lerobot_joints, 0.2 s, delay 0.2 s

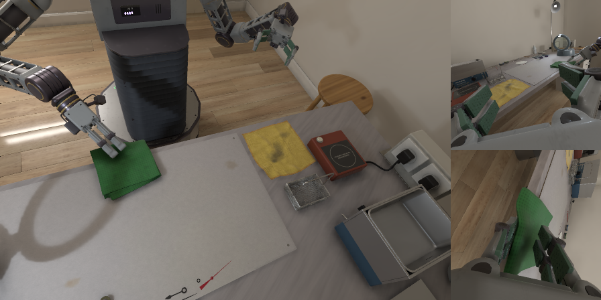R joints 23 59 -24 121 -117 51 -68, 612 -209 22, 66 50 -56, 61 8 79, 42. L joints -13 26 42 134 -82 67 -30, 469 359 154, 76 -65 -7, -63 -76 15, 112. Torso joints 97. Camera 1093 -166 691, -46 33 -82, 38 91 15
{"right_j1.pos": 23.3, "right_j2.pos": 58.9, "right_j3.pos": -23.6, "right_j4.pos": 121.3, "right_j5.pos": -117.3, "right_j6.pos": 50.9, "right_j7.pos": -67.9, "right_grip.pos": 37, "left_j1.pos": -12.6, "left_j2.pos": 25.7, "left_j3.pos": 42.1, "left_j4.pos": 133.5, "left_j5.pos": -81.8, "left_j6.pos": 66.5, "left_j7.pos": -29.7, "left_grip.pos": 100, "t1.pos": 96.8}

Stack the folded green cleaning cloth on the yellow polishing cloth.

{"right_j1.pos": 24.2, "right_j2.pos": 59.7, "right_j3.pos": -22.8, "right_j4.pos": 122.4, "right_j5.pos": -116.2, "right_j6.pos": 52.5, "right_j7.pos": -66.9, "right_grip.pos": 18, "left_j1.pos": -12.6, "left_j2.pos": 25.7, "left_j3.pos": 42.1, "left_j4.pos": 133.5, "left_j5.pos": -81.8, "left_j6.pos": 66.5, "left_j7.pos": -29.7, "left_grip.pos": 100, "t1.pos": 96.8}
